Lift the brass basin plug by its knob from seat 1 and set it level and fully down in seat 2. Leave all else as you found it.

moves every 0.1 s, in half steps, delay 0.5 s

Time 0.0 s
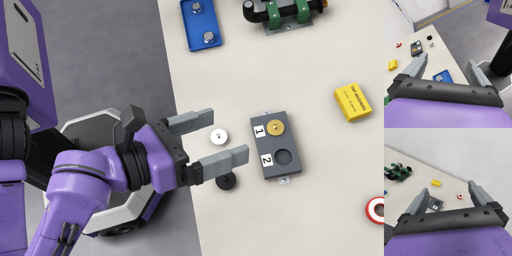C567 R497642304587531538549457424094e399680244 L464677407491542410413540528094e395660495

hold
R501516510503504503500
R502540529507510508460
R503570547513518515460
R506592563516524520460
R508608571519528523468
R509616572519528523500
R510620570520530525500
R512622567520530525500
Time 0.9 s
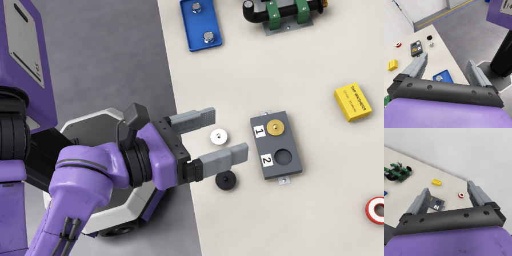C567 R497645306587532537548459422073e399680244 L464677407491542410413540528094e395660495

R514626562520530525500
R517630558520530525500
R518626547519528523500
R519616536517526522500
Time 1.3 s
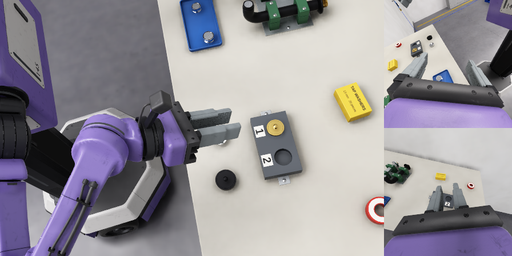C567 R499662317588540527539473412026e401677244 L464677407491542410413540528094e395660495

R518598524516522518500
R515576514513516515500
R511552507509510510500
R505528503504506505500
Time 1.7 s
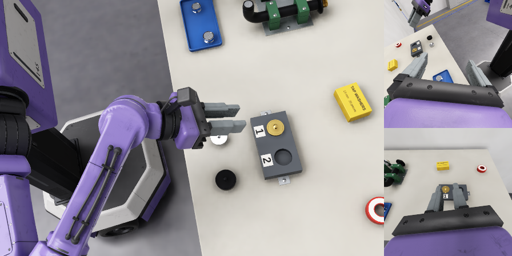C567 R501682327585550518527488404026e411668245 L464677407491542410413540528094e395660495

hold
hold
hold
R504500501
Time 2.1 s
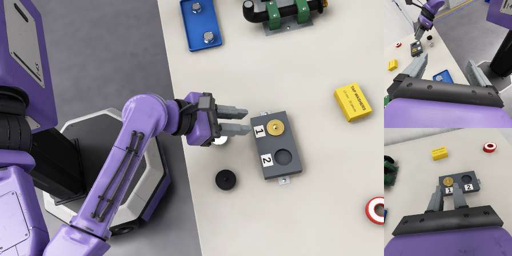C567 R504698331582557512516499401026e421660249 L464677407491542410413540528094e395660495

R531506505
R562514511
R584528515
R586538516
R569540513
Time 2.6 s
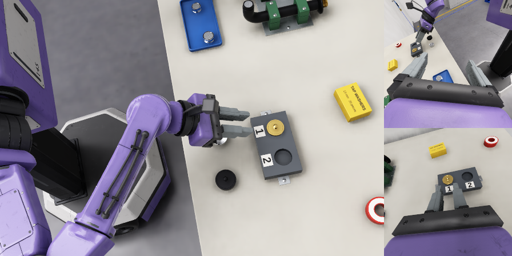C567 R505700331581558511514500401026e423659250 L464677407491542410413540528094e395660495

R546536507
R526528503
R513520500
hold
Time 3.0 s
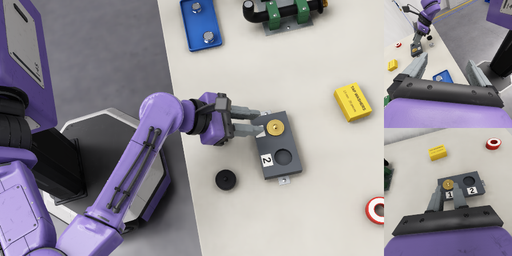C567 R512702333581558511514500401026e428656254 L464677407491542410413540528094e395660495

hold
hold
R500500500500500500474
hold
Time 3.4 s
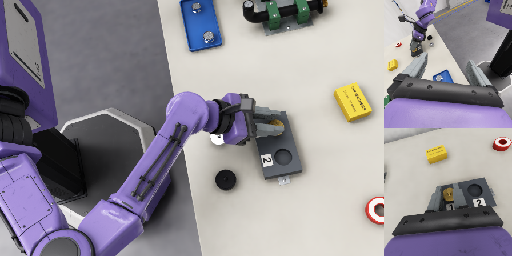C567 R521708334581558511514500401026e435654259 L464677407491542410413540528094e395660495

hold
hold
hold
hold
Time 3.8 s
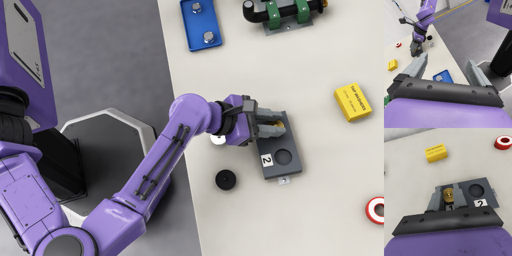C567 R522709334581558511514500401026e436654259 L464677407491542410413540528094e395660495

R500496500
R500490500
R500482500
R499472498
R500468494
R502466485
R506470463
R510474441
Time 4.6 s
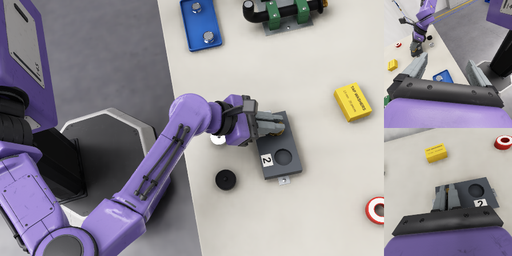C567 R522709334581558511514500401009e436654259 L464678407491542410413540528094e395661495

R513488423
R512498421
R510510436
R508516456
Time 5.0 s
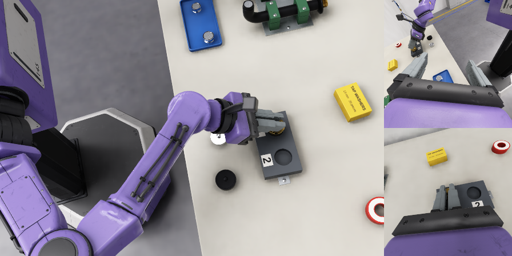C567 R522705333581558511514500401009e434653258 L464677407491542410413540528094e395660495

R504518478
R501518489
hold
hold
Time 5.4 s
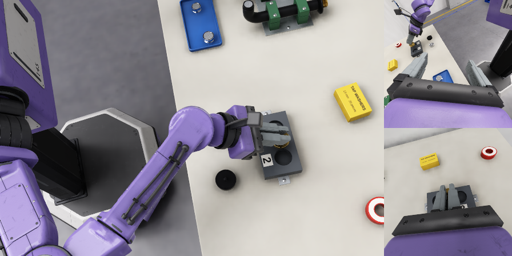C567 R524702323581558511514500401009e427657253 L464677407491542410413540528094e395660495

hold
hold
hold
R498504501
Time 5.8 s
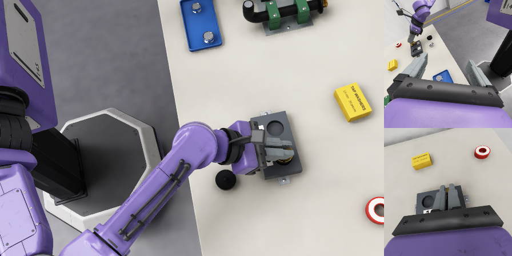C567 R525705318581558511514500401009e424659251 L464677407491542410413540528094e395660495

R499508502
R499512502
R500514500
R500514500
R500514500
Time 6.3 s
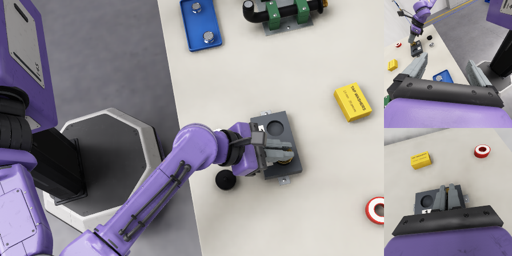C567 R525706317581558511514500401009e424660251 L464677407491542410413540528094e395660495

R498514501
R498512501
R498510501
hold
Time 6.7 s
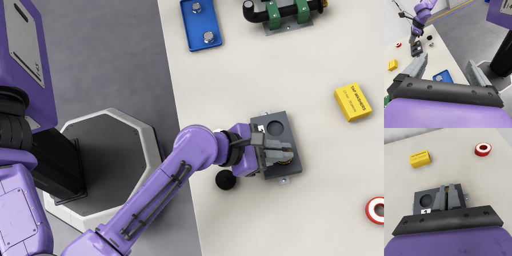C567 R525708317581558511514500401009e424660251 L464677407491542410413540528094e395660495

hold
hold
R498504501
R498502501501500504527
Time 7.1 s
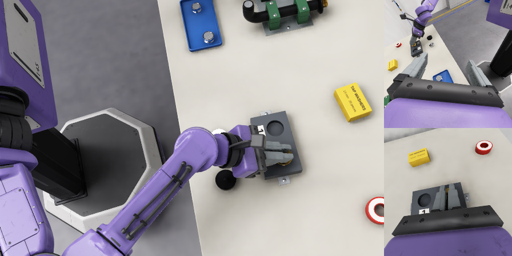C567 R525709317581557511514500401009e425660251 L464677407491542410413540528094e395660495

hold
hold
hold
R500498500
R498484499
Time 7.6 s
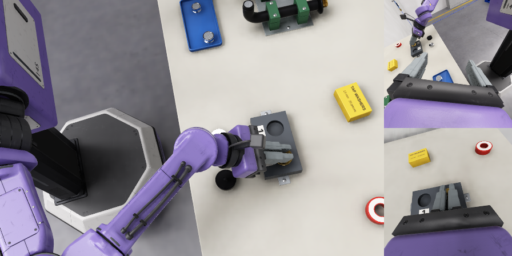C567 R525709317581557511514500401012e425660251 L464677407491542410413541528094e395660495

R491466498500500500540
R476442497499500498540
R455424495499500498540
R433418491
R419418488
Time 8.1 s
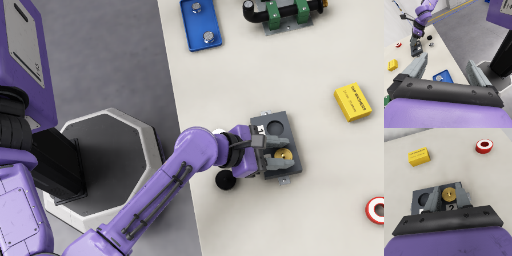C567 R525710318581558511514500401036e425660251 L464677407491542410413540528094e395661495

R421434488
R435450490
R458472494
hold
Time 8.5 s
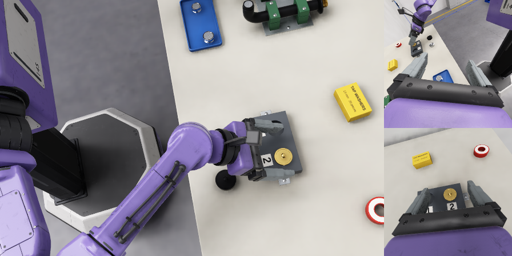C567 R522702317581558511514500401094e421661249 L464677407491541409413540528094e395660495

hold
hold
hold
hold
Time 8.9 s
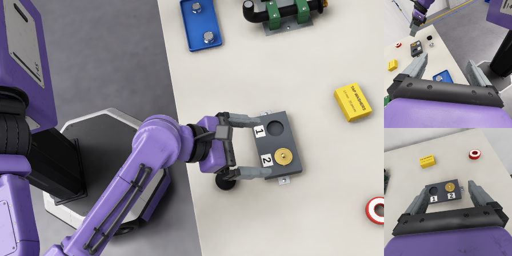C567 R509691315581557511514500401094e411668245 L464677407491542410413541528094e395661495

hold
hold
hold
hold
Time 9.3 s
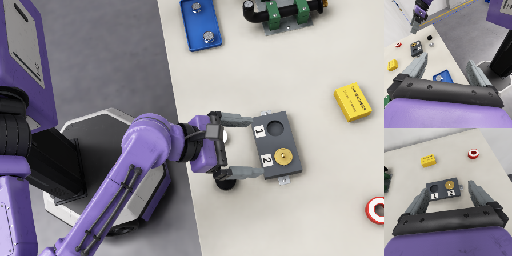C567 R507689315581558511514500401094e409670245 L464677407491542410413540528094e395660495

hold
hold
hold
hold
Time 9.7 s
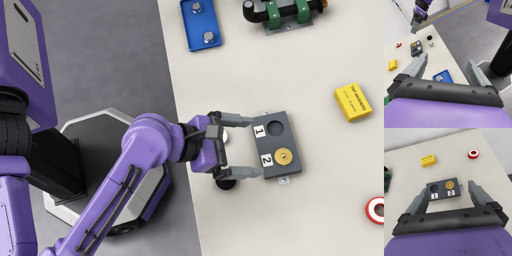C567 R507689315581558511514500401094e409670245 L464677407491542410413540528094e395660495

hold
hold
hold
hold
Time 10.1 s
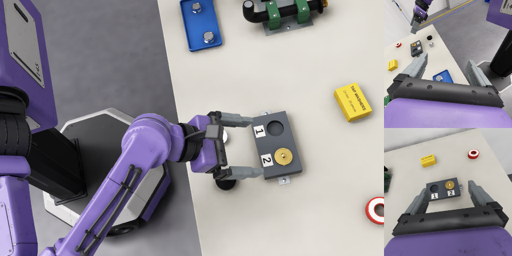C567 R507689315581558511514500401094e409670245 L464677407491542410413540528094e395660495

done
